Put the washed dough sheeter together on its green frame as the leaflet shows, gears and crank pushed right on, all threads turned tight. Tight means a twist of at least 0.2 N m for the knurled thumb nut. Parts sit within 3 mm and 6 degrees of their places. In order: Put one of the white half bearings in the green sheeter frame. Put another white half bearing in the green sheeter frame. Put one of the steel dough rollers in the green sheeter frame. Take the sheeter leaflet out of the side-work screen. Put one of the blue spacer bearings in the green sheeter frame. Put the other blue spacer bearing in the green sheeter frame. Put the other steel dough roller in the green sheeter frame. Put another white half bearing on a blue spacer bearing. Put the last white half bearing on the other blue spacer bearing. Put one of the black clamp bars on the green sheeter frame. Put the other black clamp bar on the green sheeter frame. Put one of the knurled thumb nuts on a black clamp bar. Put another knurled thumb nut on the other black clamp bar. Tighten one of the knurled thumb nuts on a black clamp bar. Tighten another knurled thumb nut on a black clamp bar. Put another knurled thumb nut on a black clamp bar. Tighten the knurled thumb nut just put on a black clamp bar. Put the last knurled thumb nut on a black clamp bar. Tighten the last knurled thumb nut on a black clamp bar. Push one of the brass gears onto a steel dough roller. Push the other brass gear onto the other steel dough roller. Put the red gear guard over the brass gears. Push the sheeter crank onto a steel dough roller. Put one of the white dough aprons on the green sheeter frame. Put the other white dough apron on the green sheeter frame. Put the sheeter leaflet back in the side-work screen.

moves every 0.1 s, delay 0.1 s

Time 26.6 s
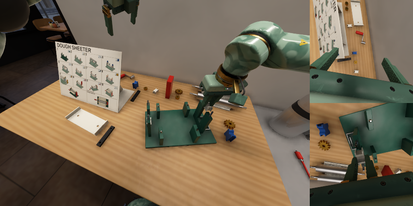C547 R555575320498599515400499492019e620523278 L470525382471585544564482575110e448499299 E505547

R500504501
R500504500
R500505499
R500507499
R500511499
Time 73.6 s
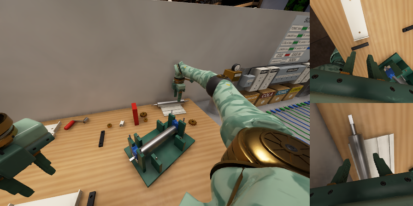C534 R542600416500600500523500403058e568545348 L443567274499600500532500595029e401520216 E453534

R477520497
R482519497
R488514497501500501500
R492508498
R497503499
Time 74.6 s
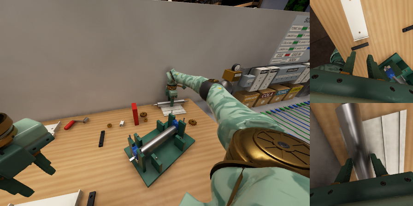C534 R531611414499600500522500402039e563549349 L443567274499600500532500595029e401520216 E453534

R500499500
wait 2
R500491500
R500482500
R500467499
R499453498e502478500
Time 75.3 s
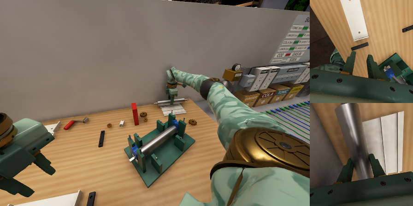C534 R532607414500600500522500402040e563548348 L443567274499600500532500595029e401520216 E453534

R498448494500499500500e504475499
R496449488e509479497
R493450475500496500500e520481494
R489451462500494501500e527483491
R486454452499493501500
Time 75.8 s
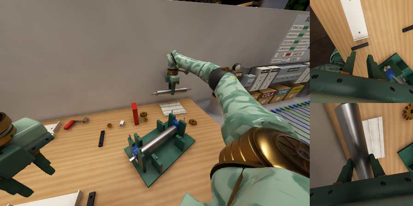C534 R530581407500600501526501403040e568537347 L444566273499600500532500595029e401520216 E453534

R484461447499492501500
R484476446499491500500
R484487446499491500500
R485494446499492501500
R485495446499492501500
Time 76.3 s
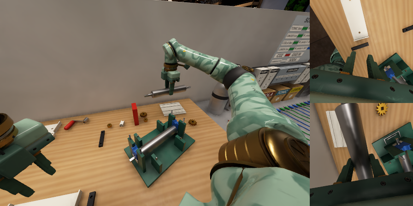C534 R522569380500600501540501408040e581535343 L443567274499600500532500595029e401520216 E453534

R485496445498491500500
R484497445499491500500
R485497446499491501500
R486497446499491501500
R486496446499492500500
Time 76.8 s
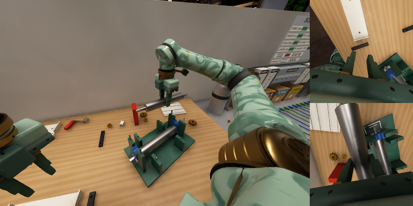C534 R515569352499600500553501416040e584536341 L443567274499600500532500595029e401520216 E453534

R485498446499492500500e489494506
R486501450499492501500e486494506
R489507458499493500500e487496506
R494518472499495500500
R497526484
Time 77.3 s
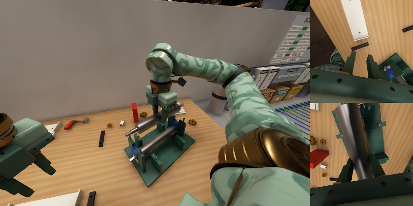C534 R509572328500600500564500423040e578534344 L443567274499600500532500595029e401520216 E453534

R500520493
R500509497
hold
R500498499
hold
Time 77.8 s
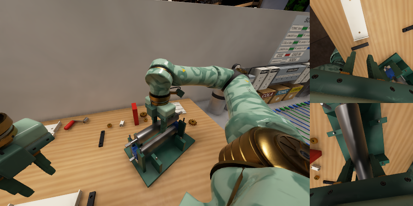C534 R508580326500600499565500424040e578537344 L443567274499600500532500595029e401520216 E453534

hold
hold
hold
R501498498
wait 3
R501500500501499500500
R502505500
R502512500
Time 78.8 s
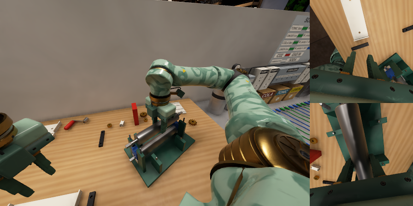C534 R509581325499600500565500424040e578537344 L443567274499600500532500595029e401520216 E453534

R501516499
R501513499
R501507499
R500503499
R500503499
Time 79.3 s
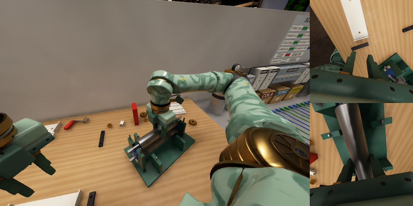C534 R509588326500600500565500424040e579540344 L443567274499600500532500595029e401520216 E453534

R500504499
R501505499
R501503499
hold
hold
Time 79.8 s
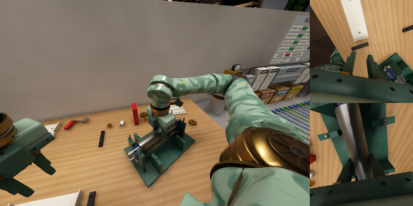C534 R509591326500600501565501424040e579541344 L443567274499600500532500595029e401520216 E453534

R500502499500500500514
hold
hold
hold
hold
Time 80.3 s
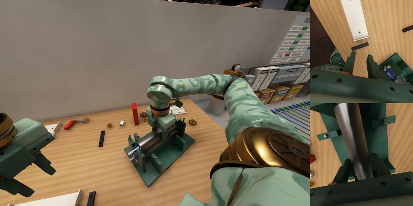C534 R509592326500600501565501424054e579541344 L443567274499600500532500595029e401520216 E453534

hold
R501498500
R501491500
R500482500
R496470501500499500500
R491461505500497500500
R479460515500491499500
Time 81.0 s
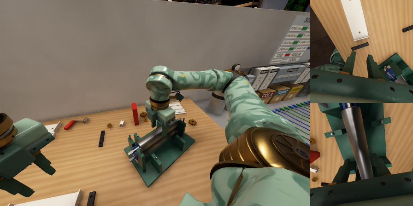C534 R508582326499600501566501425054e578539344 L443567274499600500532500595029e401520216 E453534

R466465525500484499484e467477509
R454477534500479500500
R448489539501476500500
R445498540501475500500
R445502541501474500500
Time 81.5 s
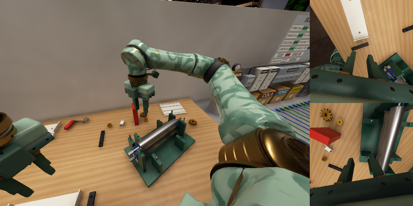C534 R487569341500600500587500451038e560529348 L444566274499600500532500595029e401520216 E453534

R445512541501474500500
R446522540502475500500
R453535536502478501500
R462543529502482501500
R477547518501489501500
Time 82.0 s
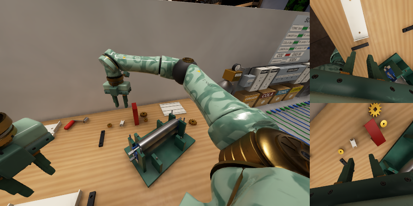C534 R459580360501600499600499493038e532529347 L444566274499600500532500595029e401520216 E453534

R490546508501495501500
R498539503
R500530501
R500517500
R500507499
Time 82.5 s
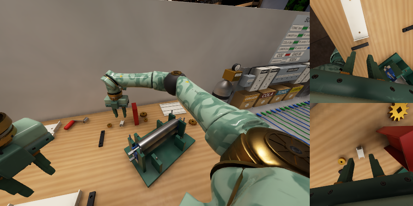C534 R454599364500600500600500500038e525540346 L444566274499600500532500595029e401520216 E453534

R501501499
hold
hold
hold
R499507499
R498514499
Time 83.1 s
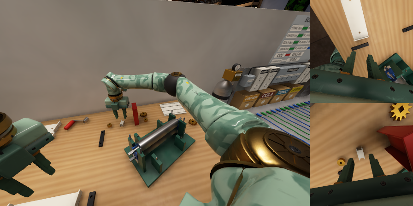C534 R454601364500600500600500500038e525541346 L444566274499600500532500595029e401520216 E453534

R498519499
R499519498
R500516499
R501512499
R501506500
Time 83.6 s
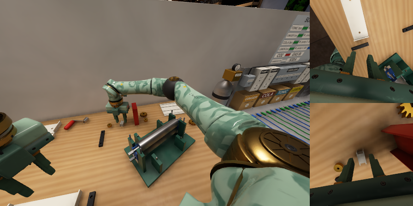C534 R454610363500600500600500500038e524546346 L444566274499600500532500595029e401520216 E453534

hold
hold
R500499499500500500476
hold
hold
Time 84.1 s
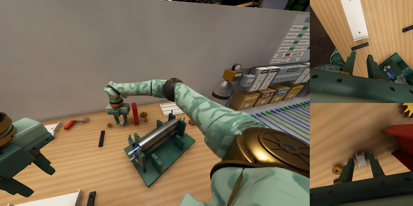C534 R454611364500600500600500500038e524547346 L444566274499600500532500595029e401520216 E453534

hold
hold
R500500500500500500494
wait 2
R501485499
R501469499
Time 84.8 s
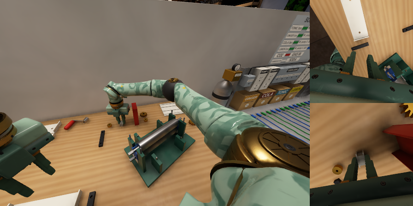C534 R454612364500600500600500500019e523547346 L444566274499600500532500595029e401520216 E453534

R500455500
R500449500
R500441500
R500437500
R500442499
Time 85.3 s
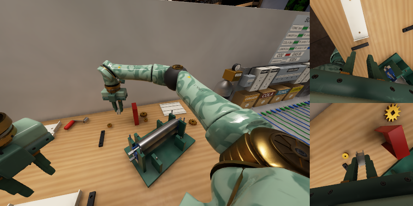C534 R454585363500600500600500500019e524535345 L444566274499600500532500595029e401520216 E453534

R500454499
R501473500
R501488500
hold
hold
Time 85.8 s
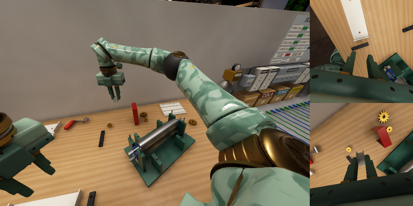C534 R454569363500600500600500500019e523524343 L444566274499600500532500595029e401520216 E453534

hold
B500501498
B500503490
B501506479
B502509467
B502512456
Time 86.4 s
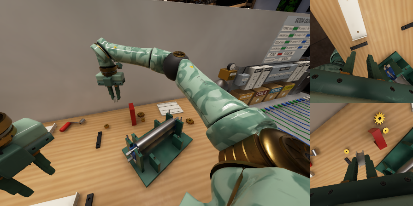C534 R454569363500600500600500500019e522524343 L444566274499600500532500595029e402520215 E453534

B503515446
B504517438
B504519431
B504520426
B504521422
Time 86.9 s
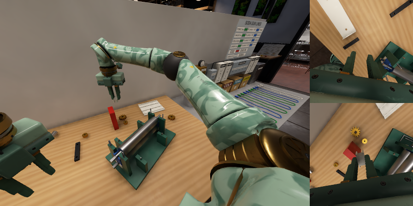C534 R454569363500600500600500500019e523524343 L444566274499600500532500595029e401520216 E453534

B505522420
B505522420
B505521421
B504521425
B504519430
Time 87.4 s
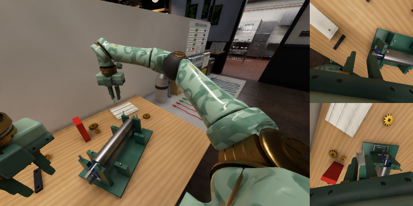C534 R454569363500600500600500500019e520524343 L444566274499600500532500595029e402520213 E453534

B504517437
B503515445
B502513454
B502510466
R500499499 B501506477
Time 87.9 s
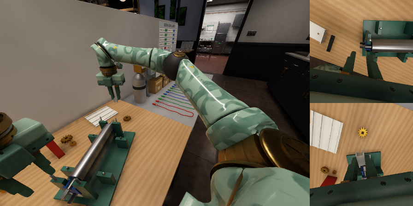C534 R454569363500600500600500500019e522524343 L444566274499600500532500595029e402520215 E453534

B500503488
hold
hold
hold
hold
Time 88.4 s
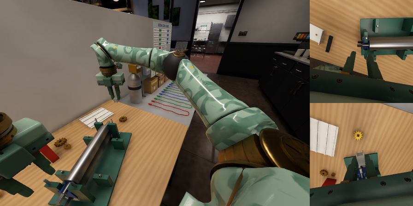C534 R454569363500600500600500500019e523524343 L444566274499600500532500595029e401520216 E453534

hold
hold
E511502
E534506
E566511
E599517
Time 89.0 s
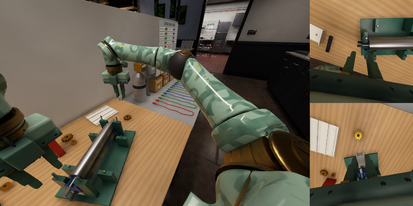C534 R460568365500600500600500496019e527524342 L445566276499600500536500593029e401520221 E456534

E626521
E643524
E648525
E639523
E619520
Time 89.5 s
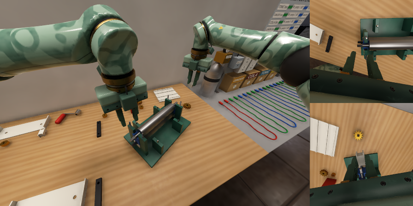C541 R560566363500600500573500431019e596521301 L491564305499600501588500547029e421517293 E497541

E588515
E552509
hold
hold
hold
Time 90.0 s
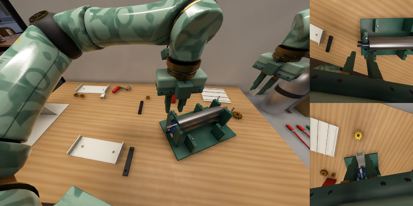C545 R605565334500600500542500409019e615520263 L520562306500600501599500510029e450516320 E518545

hold
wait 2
R495500498500507500500 L492502505500494500509
R489502497500516500500 L483505512500485500500
R480504496501530500500 L469509522500473500500
R473505494501542500500 L457513531500462500500
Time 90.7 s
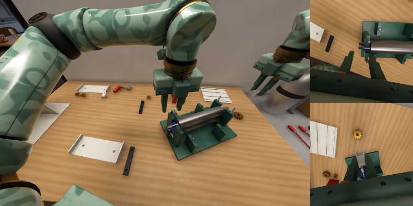C545 R605565333500600500535500406019e616520262 L518563308500600501599500516038e446517321 E519545

R469505492501549500500 L450516536500455500500
R467506492500552501500 L447517538500453500500
R467507492500553501500 L447516538501453500500
R467507492500552501500 L447516539501453500500
R469506493501548500500 L447517539500452501500
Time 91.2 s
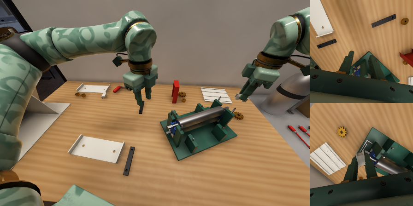C545 R589569329500600500447500415019e616525263 L491572327500600500555500584038e420526318 E519545

R474506494501542500500 L446517539500452501500
R482509495500529501500 L446517539501452501500
R490511497500515501500 L447517539501452501500
R497508498500506500500 L447517539500453500500
R499503499 L447516540501453500500
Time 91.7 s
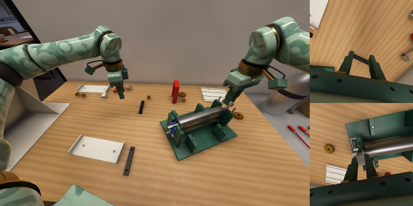C545 R577573327500600500407500463019e615532266 L463581347500600500470500595038e402534310 E519545

L446516540501452501500
L447517539500452501500
L448517539500453501500
L451516537501456501500
L462516529501465501500
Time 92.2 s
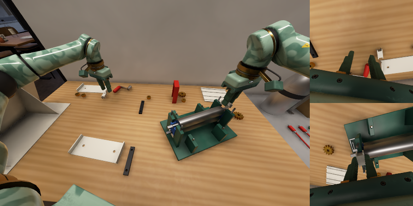C545 R577574327500600500406500465019e615532266 L434590367501600499408501538038e397540306 E519545

L474516520501476501500
L487513510501488501500
L496508504502496500500
hold
hold
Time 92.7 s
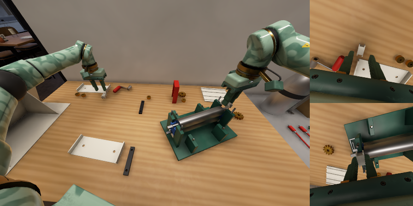C545 R577574327500600500406500465019e615532266 L422598376500600500400500501038e399543308 E519545

hold
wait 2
R501499499
L501499500
hold
R500500499
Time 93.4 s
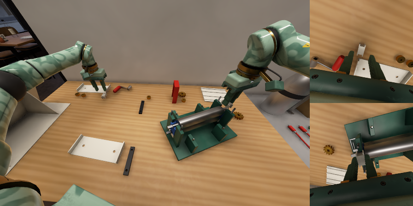C545 R577574327500600500406500465019e615532266 L422598377500600501400500501038e399543308 E519545

hold
hold
L500507500499500501500
L499515500499501501500
L499520500
L499520500
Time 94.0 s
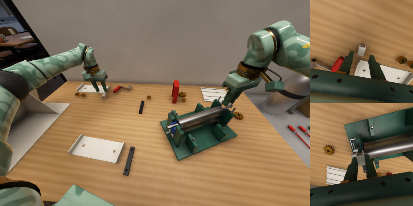C545 R577574326500600500406500465019e615532266 L422601377499600499400499501038e400544309 E519545

L500515499
L500510499
L500505499
hold
hold
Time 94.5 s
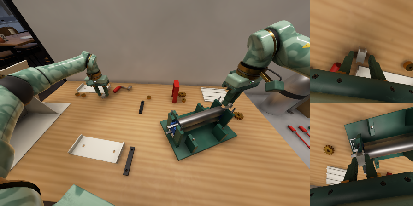C545 R577574326500600500406500465019e615532266 L422608377499600499400499502038e400547309 E519545

L500499500500500500476
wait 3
L500499499500500500494
hold
hold
L500492500
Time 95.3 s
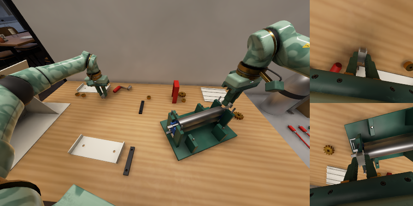C545 R577574326500600500406500465019e615532266 L422608377499600499400499502019e400547309 E519545

L500482500
L500469499
L500459498500501500500
L505454495500504500500
L513453491500510500500
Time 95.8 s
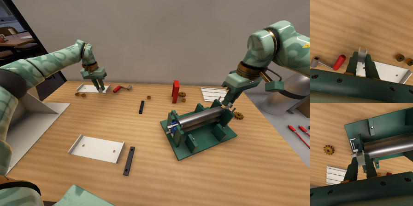C545 R577574326500600500406500465019e615532266 L422594377500600500400500503019e399542308 E519545

L527452481500521500500
L541453470499532500500
L550458463499540500500
L555465460499543500500
L556479460499545499500
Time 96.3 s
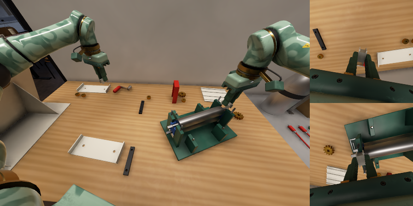C545 R577574326500600500406500465019e615532266 L441571364499600501414499551019e398532307 E519545

L557491459499545499500
L557498459499545499500
L556499459499545500500
L557500460499545500500
L557500460499544499500
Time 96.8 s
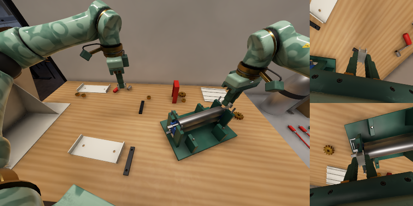C545 R577574326500600500406500465019e615532266 L468567345499600501471499596019e406527312 E519545

L557500459499544499500
L557500459499545499500
L557500459499545499500
L557500459499545499500e552498512
L556500459500544499500
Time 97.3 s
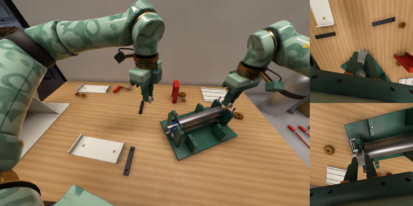C545 R577574326500600500406500465019e615532266 L501567323499600501557500582019e427523320 E519545

L553502461499542499500
L542508469499533499500
L530516479499523499500
L516519489500512499500
L506517495500505499500
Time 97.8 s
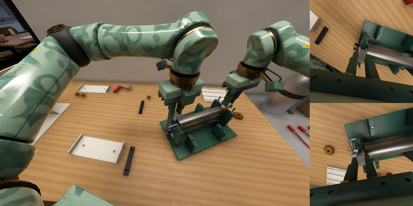C545 R577574327500600500406500465019e615532266 L523571308499600501593500537019e452522322 E519545

L501510498
L500504499
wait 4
L499499499
hold
L499500499
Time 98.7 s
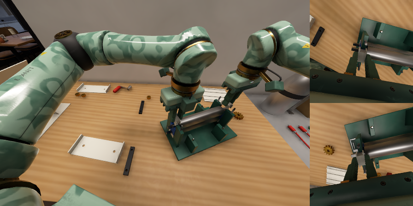C545 R577574327500600500406500465019e615532266 L523575307500600501594500535019e453525323 E519545

hold
hold
hold
R499501500500500501500 L501501499
R499503501499500501500 L502502499
R499504501 L502503499
